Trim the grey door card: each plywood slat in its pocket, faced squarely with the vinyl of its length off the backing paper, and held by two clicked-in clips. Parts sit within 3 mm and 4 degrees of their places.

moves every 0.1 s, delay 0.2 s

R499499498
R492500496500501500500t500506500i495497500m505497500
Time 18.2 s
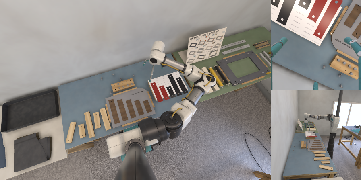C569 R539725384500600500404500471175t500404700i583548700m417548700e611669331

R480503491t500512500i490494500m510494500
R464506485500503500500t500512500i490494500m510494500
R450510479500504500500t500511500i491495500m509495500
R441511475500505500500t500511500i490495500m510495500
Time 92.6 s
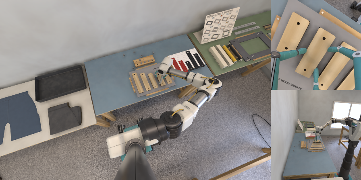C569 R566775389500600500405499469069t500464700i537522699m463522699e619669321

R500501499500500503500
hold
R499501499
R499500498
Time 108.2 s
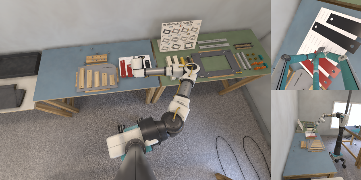C569 R495736413493583556509556418000t500494698i505502699m498502699e584667350

R432498488
R432498488497500500500
R433498488
R433499488498499500500
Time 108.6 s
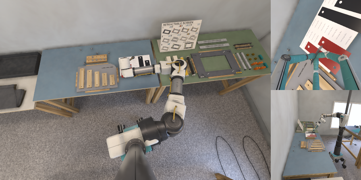C569 R473736409494584553510553416000t500494698i505502699m498502699e564668356

R436507488498499500500
R440517489e443507500
R451531490499500500500e453514496
R463539491
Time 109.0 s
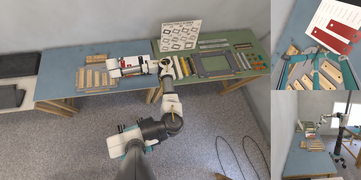C569 R452737406494586551510551415000t500494698i505502699m498502699e544670358

R478538490
R491531488
R499518482500500501500
R503510474
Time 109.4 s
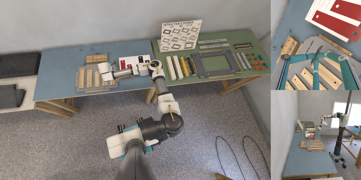C569 R441750403495586550510550414000t500494698i505502699m498502699e535676356

R503507469
R504508468
R503509473
R502508479
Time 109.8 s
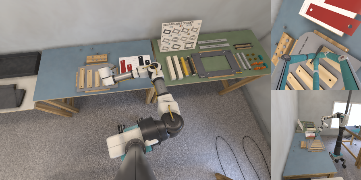C569 R441753396494586550510550414000t500494698i505502699m498502699e537679356

R500505487
hold
hold
hold
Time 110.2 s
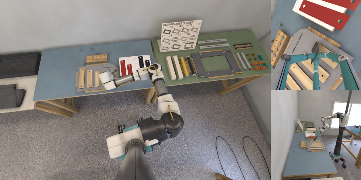C569 R442756389494586550510550414000t500494698i505502699m498502699e537681355

hold
R498503494503500497500
R496508489507500494500
R494514482512500492500
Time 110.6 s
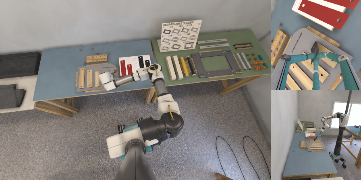C569 R442756389494586550510551414000t500494698i505502699m498502699e536681355

R493517479516500490500
R496521479519499491500
R498522480520498493500
R501521483521497496500
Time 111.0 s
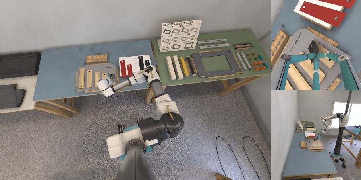C569 R441761384503578563516562423000t500494698i505502699m498502699e527685352

R502520486521497498500
R504521488521496500500
R505522488520496502500
R504518489515496502500
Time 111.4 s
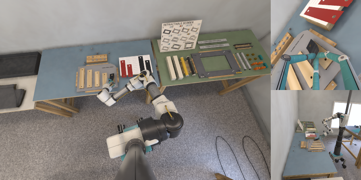C569 R442768381503560580521577440000t500494698i505502699m498502699e521692348

R503512491
R501506494504499501500
hold
hold
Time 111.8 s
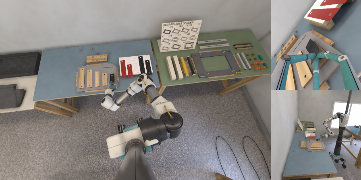C569 R443772379499550587521585452000t500494698i505502699m498502699e520697345

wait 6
R500499498
hold
R501500496500500501500
R501500496500500503500
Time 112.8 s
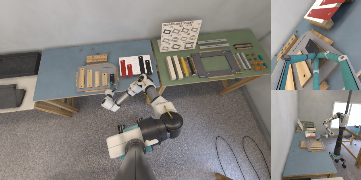C569 R443772378499549587521585452000t500494698i505502699m498502699e520698344

R502501496499500507500
R503501498498500511500
R504502499498500513500e519500505
R504502499499500513500
